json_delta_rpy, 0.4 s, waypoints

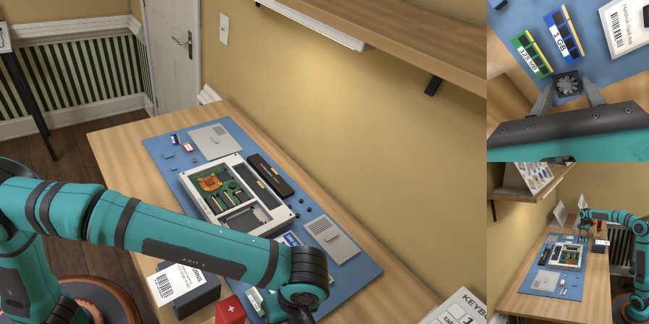R 428 -562 24, 0 0 -100, 86 -51 0, 54. Base. Camera 134 -617 743, 60 44 -67, 65 -75 8

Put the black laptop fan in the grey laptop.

{"arm": {"position": {"x": 0.6, "y": 0.2, "z": 0.1}, "rotation": {"roll": 0.0, "pitch": 0.1, "yaw": 0.5}, "grip": 0.33}}
